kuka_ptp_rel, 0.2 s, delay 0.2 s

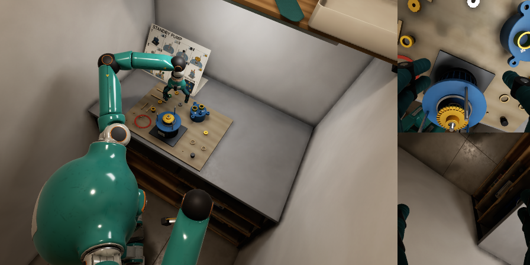R joints -5 140 77 104 -39 104 154, 325 -180 358, 0 0 -100, 0 100 0, 126, tips 0 -75 146, 12 74 147, -12 74 147. L joints 87 123 -63 104 -68 89 -11, 365 528 169, -1 1 -100, 95 -30 -2, 85, tips 0 56 146, 12 -46 146, -12 -48 147. Torso joints 399. Base. Camera 241 -353 1145, 18 55 -82, 98 -16 11

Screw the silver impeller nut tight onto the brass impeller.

L: PTP_REL {A1 -2.68, A2 -3.37, A3 -2.46, A4 -6.21, A5 -0.56, A6 -3.69, A7 2.44}
L: GRIP(55.0)
L: SET_thumb({thumb_x 0.0, thumb_y -5.9, thumb_z 0.0})
L: SET_index({index_x 0.0, index_y 6.7, index_z 0.0})
L: SET_middle({middle_x 0.0, middle_y 7.0, middle_z 0.0})
